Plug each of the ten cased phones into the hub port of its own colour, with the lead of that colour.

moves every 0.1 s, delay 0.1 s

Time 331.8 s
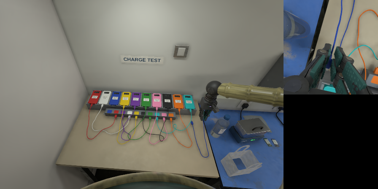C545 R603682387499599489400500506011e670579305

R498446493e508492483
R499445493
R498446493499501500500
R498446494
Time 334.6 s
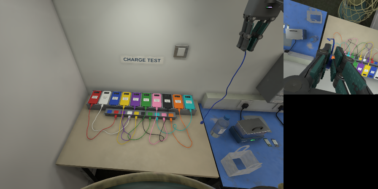C545 R595554370499599487400500509011e669544294

R450482490e483470514
R447493491e482473515
R446501492500501501500e481475516
R446506492e480477517
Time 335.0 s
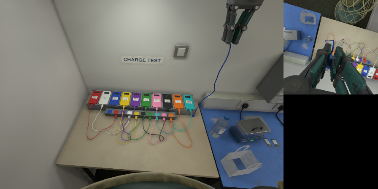C545 R571548366499599486401501510011e660527302

R446507492e478477518
R446508492e476477518
R446508492500501501500e473477519
R445508492e471477520
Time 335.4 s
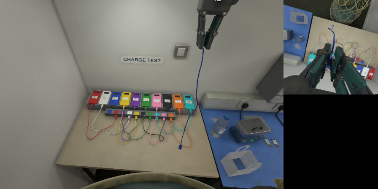C545 R551551363499599486401501511011e652519308

R446508492e469477521
R446508493e467478521
R446508493500501501500e465479521
R446508492e462480521
